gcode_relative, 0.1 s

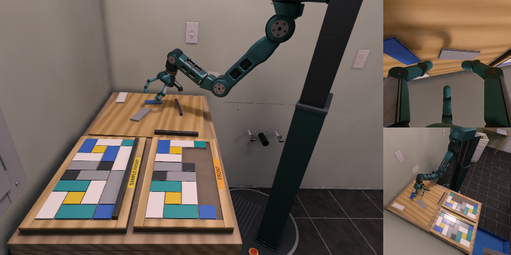R 623 138 94, 40 49 -77, -15 87 47, 68, tips 0 -42 152, 37 21 152, -37 21 152. Base. Camera -156 1027 565, 45 -75 -49, -84 -54 6

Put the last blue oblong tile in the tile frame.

G91 G1 X10.6 Y-8.4 Z-2.6 A-3.4 B1.1 C2.5 S68.7
